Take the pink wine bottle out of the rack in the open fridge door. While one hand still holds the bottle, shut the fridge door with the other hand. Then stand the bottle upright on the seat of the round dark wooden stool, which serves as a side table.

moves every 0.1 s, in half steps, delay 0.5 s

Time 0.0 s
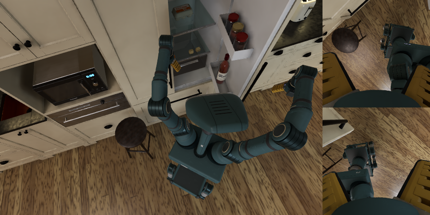C563 R657737375500600500588500452087e617692301 L494714422500600500588500452087e482689341

hold
L509502504503502496500
L522508511508506489500
L535512518514510482500
L546514522517514477500
L554518524517516475500
L556518524520516474500
L556518524520516474500
L554518524520516474500
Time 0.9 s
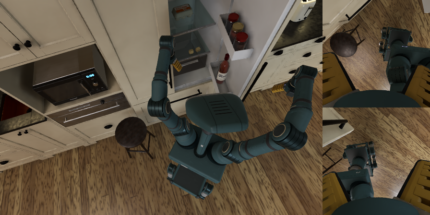C563 R657737375500600500588500452087e617692301 L497715423505600504586497449087e482689341

L554518524520516472500
L556518524520516472500
L554518524520514474500
L556518524520514472500
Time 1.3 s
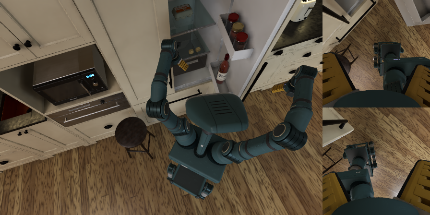C563 R657737375500600500588500452087e617692301 L509719428525596516578490439087e480690340

L557518522520514474500
L557518522520516474500
L555516522520516474500
L557518522520514472500
